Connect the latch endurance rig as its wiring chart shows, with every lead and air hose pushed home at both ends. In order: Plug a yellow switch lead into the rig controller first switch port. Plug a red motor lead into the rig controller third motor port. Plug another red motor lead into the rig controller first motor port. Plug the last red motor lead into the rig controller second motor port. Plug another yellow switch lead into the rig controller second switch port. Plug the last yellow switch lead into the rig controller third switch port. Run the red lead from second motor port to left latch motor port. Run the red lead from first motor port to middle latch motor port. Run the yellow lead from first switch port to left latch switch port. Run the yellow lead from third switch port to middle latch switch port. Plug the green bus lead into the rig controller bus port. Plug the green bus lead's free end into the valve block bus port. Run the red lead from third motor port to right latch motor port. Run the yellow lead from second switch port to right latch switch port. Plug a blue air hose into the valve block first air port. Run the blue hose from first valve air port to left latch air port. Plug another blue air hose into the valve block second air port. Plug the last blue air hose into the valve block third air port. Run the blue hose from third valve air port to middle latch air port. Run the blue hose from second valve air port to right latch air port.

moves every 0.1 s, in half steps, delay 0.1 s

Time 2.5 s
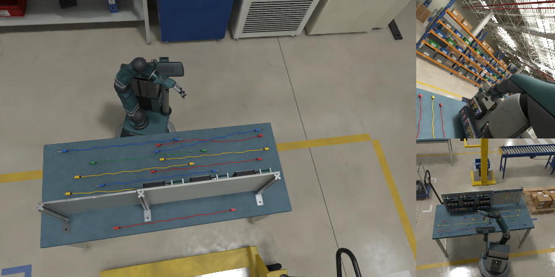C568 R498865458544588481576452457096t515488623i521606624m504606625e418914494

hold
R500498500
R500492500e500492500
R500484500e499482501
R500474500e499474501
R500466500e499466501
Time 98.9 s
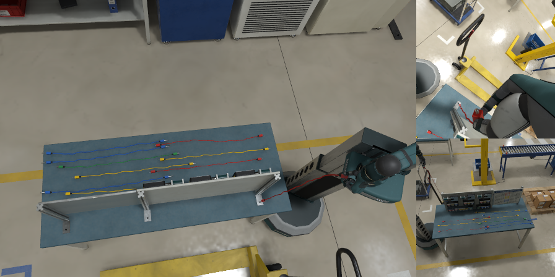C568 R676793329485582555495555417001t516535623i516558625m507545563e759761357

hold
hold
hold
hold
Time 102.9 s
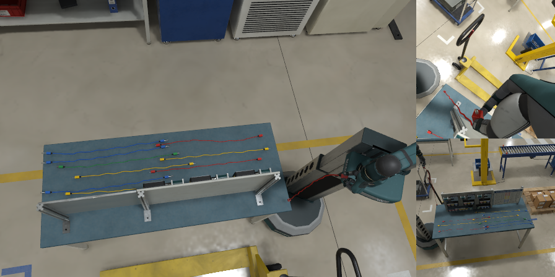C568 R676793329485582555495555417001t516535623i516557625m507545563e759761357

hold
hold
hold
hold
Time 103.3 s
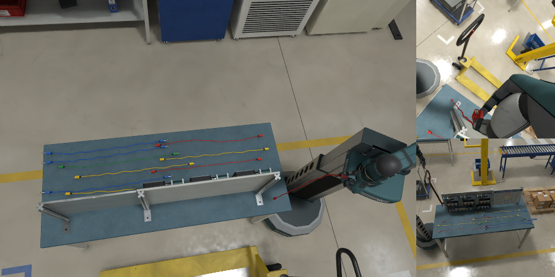C568 R676793329485582555495555417001t516535623i516557625m507545563e759761357

hold
hold
hold
hold
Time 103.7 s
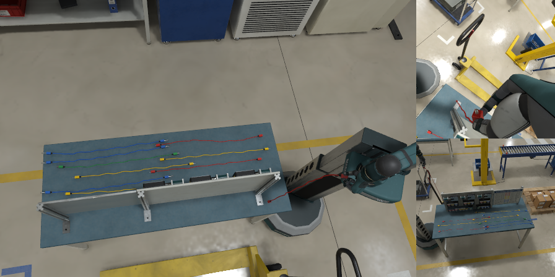C568 R676793329485582555495555417001t516535623i516557625m507545563e759761357

hold
hold
hold
hold
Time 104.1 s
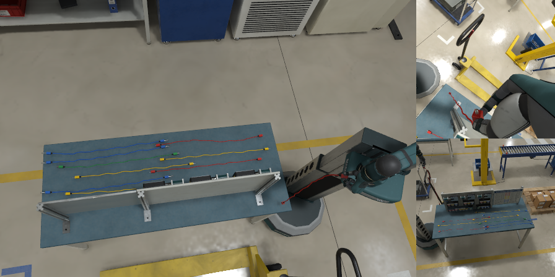C568 R676793329485582555495555417001t516535623i516557625m507545563e759761357

hold
hold
hold
hold
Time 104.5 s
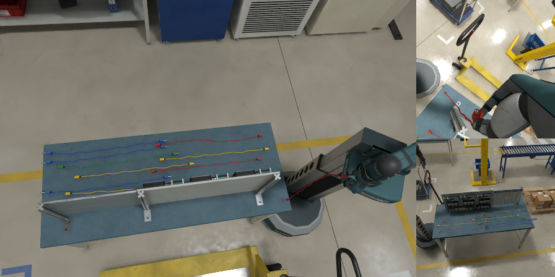C568 R676793329485582555495555417001t516535623i516557625m507545563e759761357

hold
hold
hold
hold
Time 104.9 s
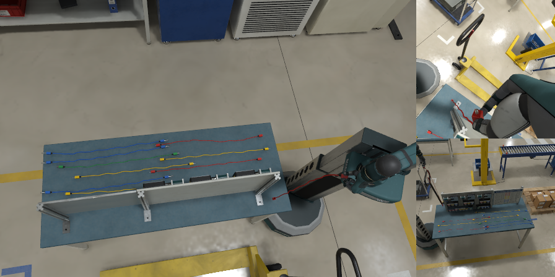C568 R676793329485582555495555417001t516535623i516557625m507545563e759761357

hold
hold
hold
hold
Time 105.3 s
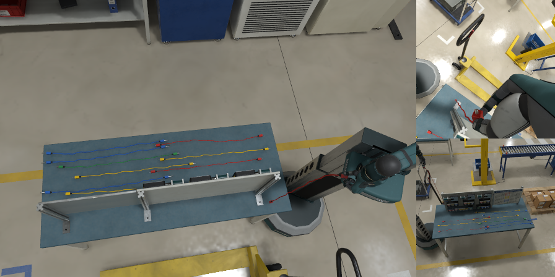C568 R676793329485582555495555417001t516535623i516557625m507545563e759761357

hold
hold
hold
hold
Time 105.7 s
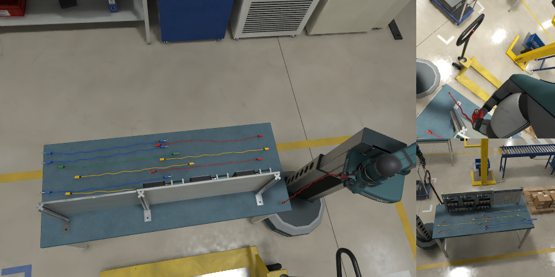C568 R676793329485582555495555417001t516535623i516557625m507545563e759761357

hold
hold
hold
hold
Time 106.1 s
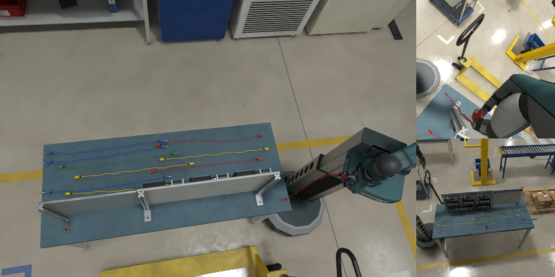C568 R676793329485582555495555417001t516535623i516557625m507545563e759761357

hold
hold
hold
hold
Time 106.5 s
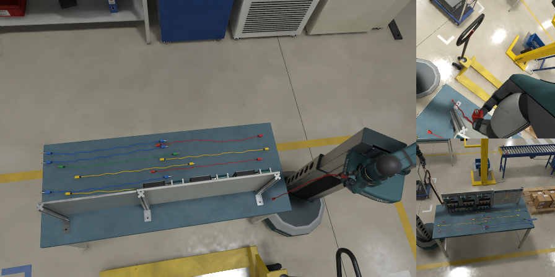C568 R676793329485582555495555417001t516535623i516557625m507545563e759761357

hold
hold
hold
hold
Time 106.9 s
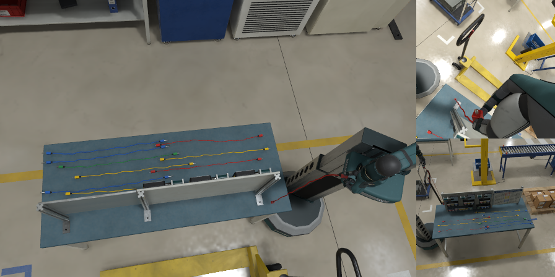C568 R676793329485582555495555417001t516535623i516557625m507545563e759761357

B499500501
B494500505
Rt505530486i507467481 B486500511
B477500518
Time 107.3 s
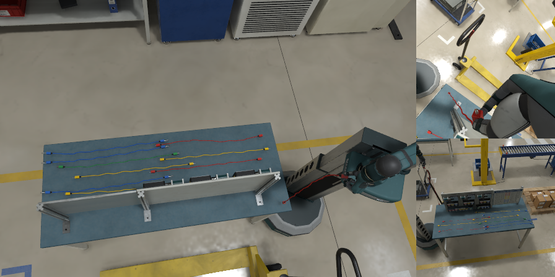C568 R676793329485582555496555417001t516535623i516557625m507545563e759761358

B469499525
B460499532
B453498537
B446498542
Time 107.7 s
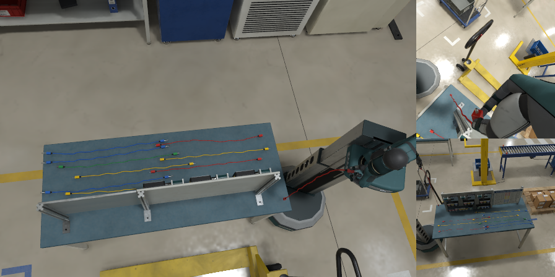C568 R685793336481582554502555417001t517535623i516557625m507545563e764761370

R501500504 B441498545
B436497548
B432497553
B430496554
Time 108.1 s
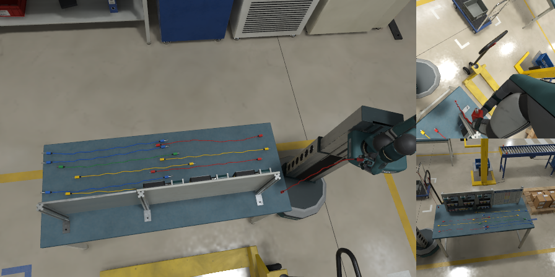C568 R698793350473582551514555418001t517535623i516557625m507545563e772761393

B428496555
B428496555
B429496553
B431496552
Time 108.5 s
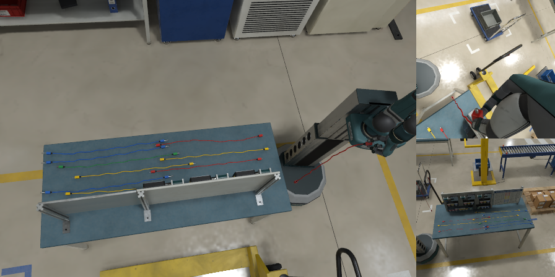C568 R712793370465582545527555421001t517535623i516557625m507545563e777761424

B434497550
B438497547
B443497544
B449498538
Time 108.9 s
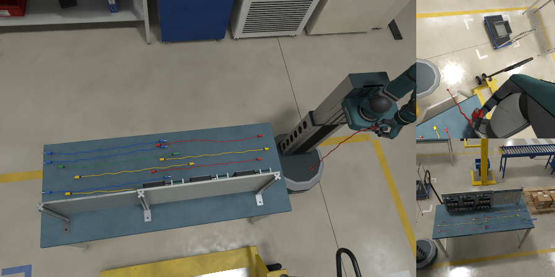C568 R721793388459582540539555426001t518535623i516557625m507545563e778761452

Rt502530486 B456498532
B464499527
B472499521
B481499514
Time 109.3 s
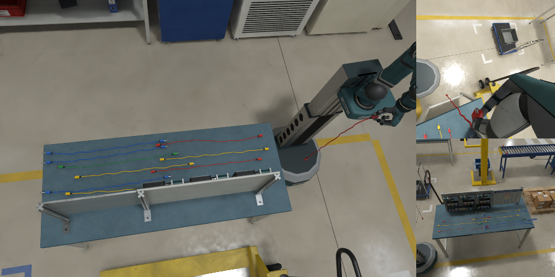C568 R725793401456582536546555430001t517535623i516557625m507545563e775761472

R499500496 B490499508
hold
hold
hold
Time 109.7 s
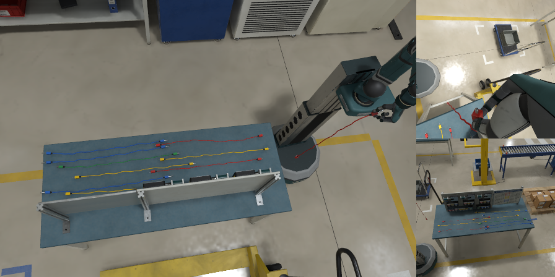C568 R725793404455582535547555431001t517535623i516557625m507545563e774761477

hold
hold
B500500500
hold
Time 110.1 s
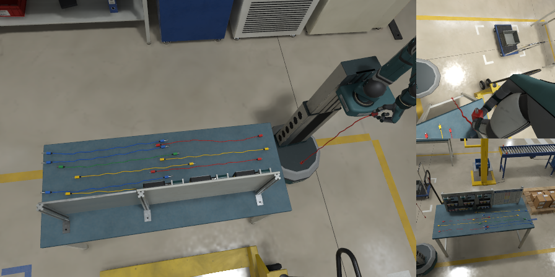C568 R725793404455582535547555431001t517535623i516557625m507545563e774761477

B497500503
B492500510
B486500516
B482500520
